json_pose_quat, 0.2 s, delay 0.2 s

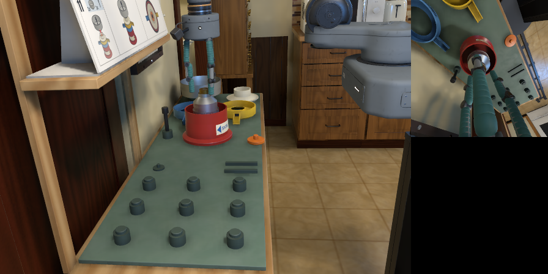R 522 -102 163, 0 0 -100, -100 -10 0, 58. Camera 374 932 434, 14 -92 -38, -99 -12 -6
{"arm": {"position": [0.522, -0.102, 0.163], "rotation": [0.001, 0.741, -0.671, -0.001], "gripper": 0.058}}

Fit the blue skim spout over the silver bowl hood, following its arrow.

{"arm": {"rotation": [0.001, 0.742, -0.670, -0.001], "gripper": 0.111}}
